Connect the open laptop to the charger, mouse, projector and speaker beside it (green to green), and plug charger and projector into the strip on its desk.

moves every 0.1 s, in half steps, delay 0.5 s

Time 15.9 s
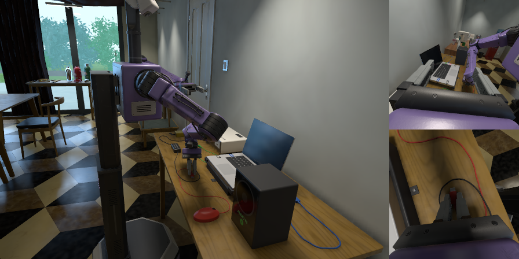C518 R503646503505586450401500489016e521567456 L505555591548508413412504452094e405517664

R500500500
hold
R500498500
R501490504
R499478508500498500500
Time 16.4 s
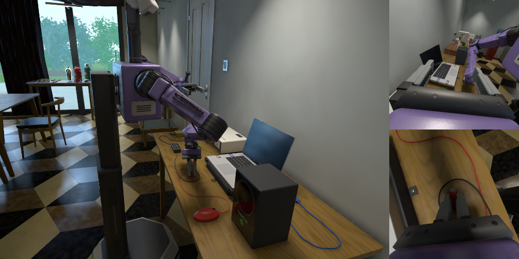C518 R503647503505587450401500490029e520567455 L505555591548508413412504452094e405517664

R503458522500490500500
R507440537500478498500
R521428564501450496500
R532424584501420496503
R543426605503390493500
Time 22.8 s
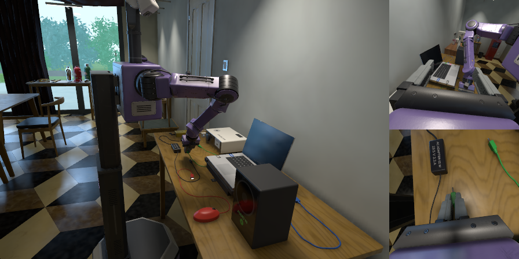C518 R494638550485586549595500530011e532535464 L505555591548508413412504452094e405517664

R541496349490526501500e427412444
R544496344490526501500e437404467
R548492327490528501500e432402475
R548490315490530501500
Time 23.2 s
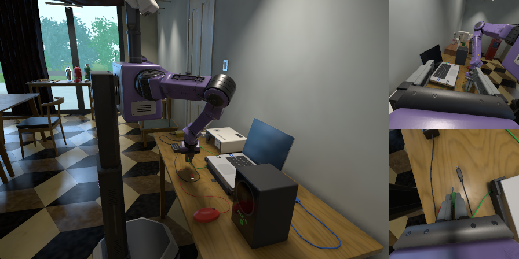C518 R498637523493589545599499516011e522530441 L505555591548508413412504452094e405517664

R542486326492528501500
R531486350494524501500
R523486376494520501500
R521488392496518499500
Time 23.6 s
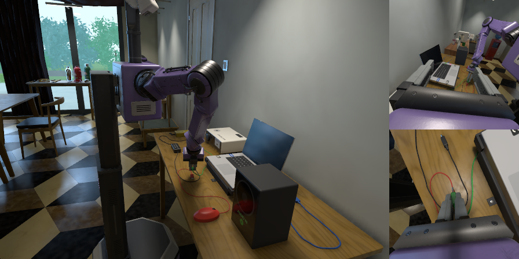C518 R505637498500591542600500501011e507515428 L505555591548508413412504452094e405517664

R521486380496520501500e488460516
R521480352496524501500e506458531
R523472323498528500500e527460545
R525468305498532498500e544474550
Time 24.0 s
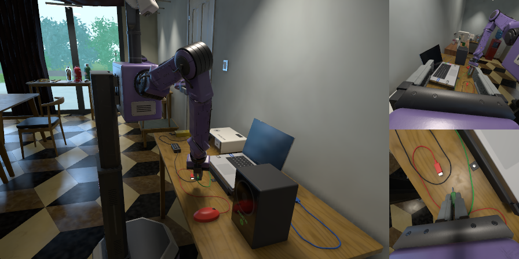C518 R510635476504592539599501488011e500506426 L505555591548508413412504452094e405518664

R524462301500532498500e557496548
R524458299499532496500e551516533
R522452301501530496500e531528508
R520448303503530495500
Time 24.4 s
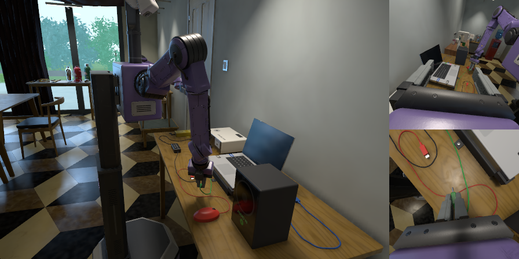C518 R513633455508593536597501477011e498498430 L505555591548508413412504452094e405517664

R517442306504530497500
R511438307506532497500e488550457
R511432309505532495500e481558450
R511430311507532495500e476574445
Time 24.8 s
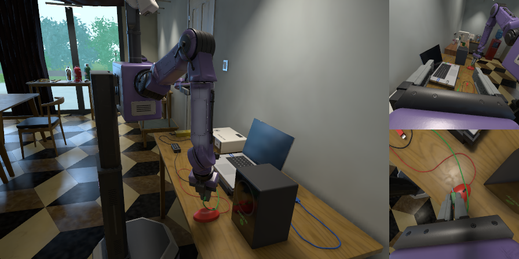C518 R516628428513593534593501462011e504497435 L505555591548508413412504452094e405517664

R520440329507534493500e468580444
R529458361509538491500e468584448
R536490426510542488500e484558470
R541526502510542486500e504518497
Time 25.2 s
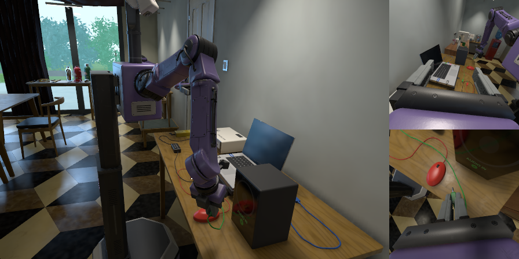C518 R520619395521592534584500446011e504505430 L505555591548508413412504452094e405517664

R541556577510540484500e521482517
R535578630510538484500e527462531
R529586658510536486500
R522592669510534486500
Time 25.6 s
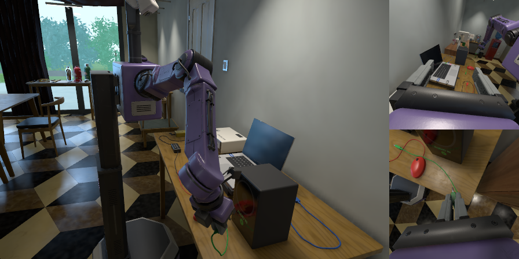C518 R523610369530589533573501432011e499517422 L505555591548508413412504452094e405517664

R522588652508534489500
R524582628507534491500
R525564589503530495500
R522546555502524498500
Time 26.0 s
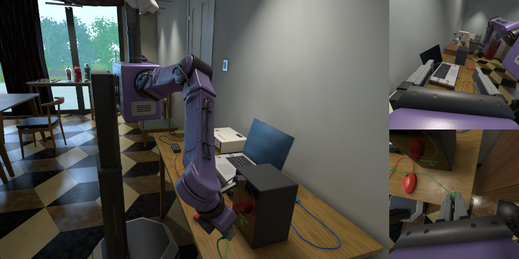C518 R529618379544585530557499418011e502514425 L505555591548508413412504452094e405517664

R518528528
hold
R507506503
R504500499500502500500
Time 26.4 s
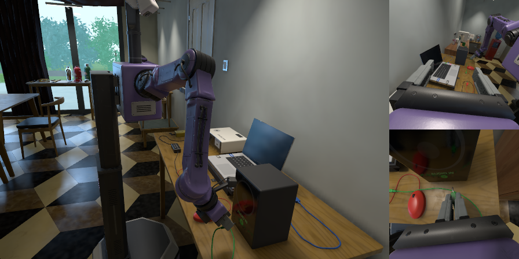C518 R533631401555580524541500409011e503512426 L505555591548508413412504452094e405518664

R502500500
hold
hold
R500500502
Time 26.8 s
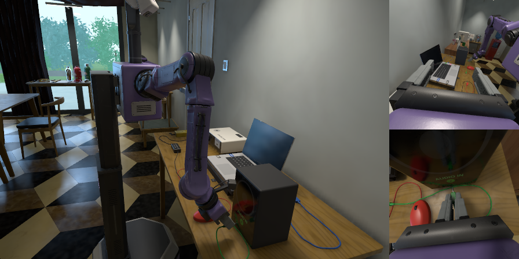C518 R535636406557580520533500406011e502513425 L505555591548508413412504452094e405518664

R505500503
R507498507502502500500
R511498508
R513498508500504500500
R513500508
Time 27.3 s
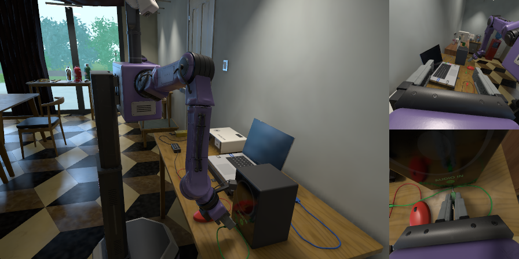C518 R536636406557580519533500405011e502513425 L505555591548508413412504452094e405518664

R515500506
R515500506
R515500506
R515500504
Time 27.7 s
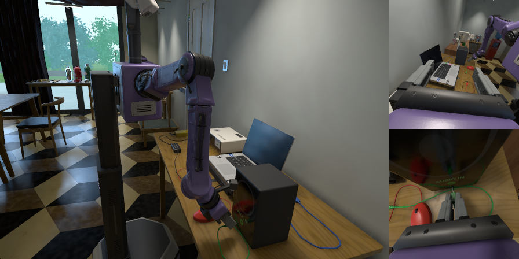C518 R537636407557580519532500405011e503513425 L505555591548508413412504452094e405518664

R515500504
R517498506
R519500505
R521500505
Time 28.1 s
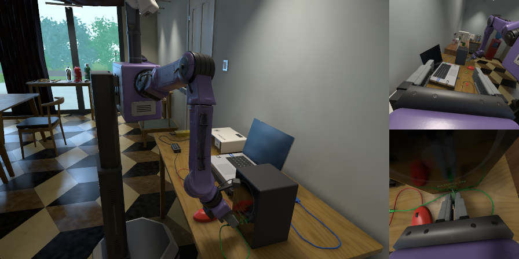C518 R539636408557580519531500405011e503513425 L505555591548508413412504452094e405518664

R521500505
R525500508
R527500508
R532500510501500496500
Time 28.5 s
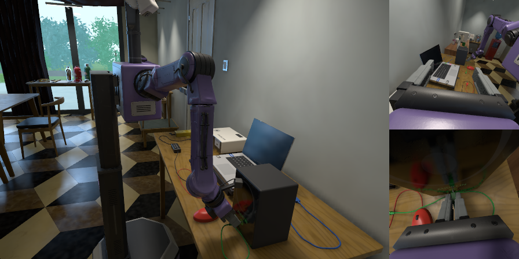C518 R541636409557580518531500405011e503513426 L505555591548508413412504452094e405518664

R529500508
R532500510
R504502501500500500500 B500500500
R504500501500500498500
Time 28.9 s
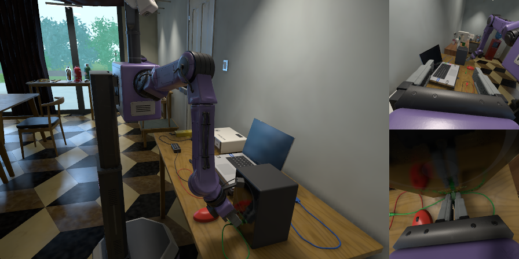C518 R542636409556581518531500405011e503512426 L504554591548508413412504452094e405518664

R502500500
hold
hold
hold
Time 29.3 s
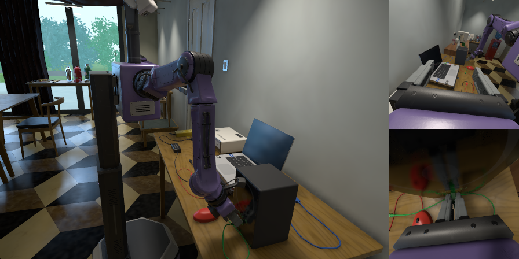C518 R542636409556581518531500405011e503512426 L504554591548508413412504452094e405518664

R500500500500500500500
hold
hold
hold
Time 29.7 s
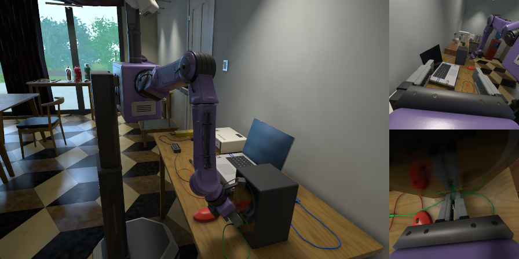C518 R542636409556581518531500405011e503512426 L505555591548508413412504452094e405518664

R500500500500500500513
hold
hold
hold
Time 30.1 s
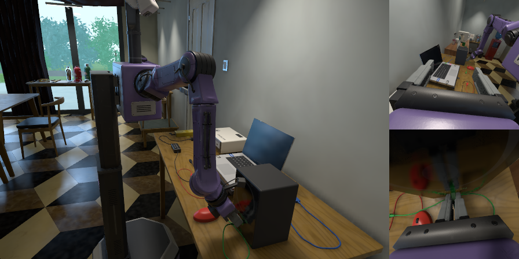C518 R542636409556581518531500405011e503512426 L505555591548508413412504452094e405518664

hold
R498494498
R496484499502500498500
R486468504502498498503e509474517
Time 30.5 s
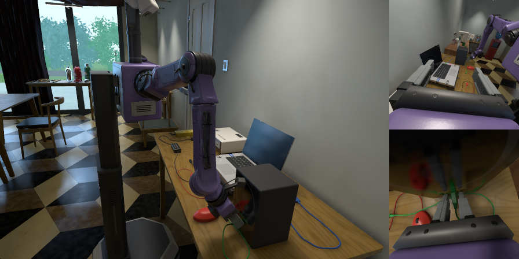C518 R542636409556581518531500405024e503512426 L505555591548508413412504452094e405518664

R474452514500498500504e519458536
R453448541495496509500
R436452574492492517500 L498500502
R425462612488488528500
R417470639485486535504e530420599
R426474658482484541500e536422620
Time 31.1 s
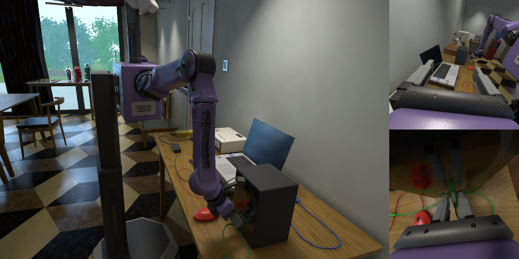C518 R542633409557580519531500405028e504509428 L505555591548508413412504452094e405517664

R440476670480484543500e534426641
R471476674478482546500e527430656
R502474671479482548503e507434645
R528476650478482544500e479444576
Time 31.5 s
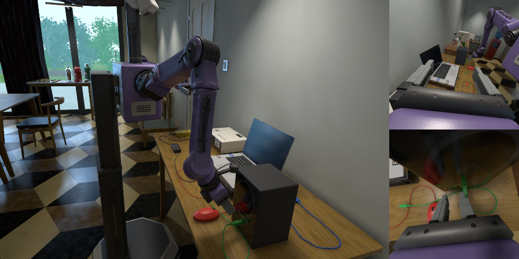C518 R532626420549586517534499406032e508498439 L505555591548508413412504452094e405518664

R548476620481484535500
R560478594482484527500
R576478580485480520503
R600480575484464516500e507540436
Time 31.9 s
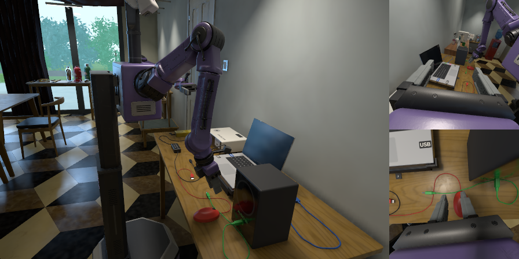C518 R525622445528595510542497409035e512487461 L505555591548508413412504452094e405518664

R621484571486442512503
R639494555491414505500
R648506531500394498500
R655518496510382497500
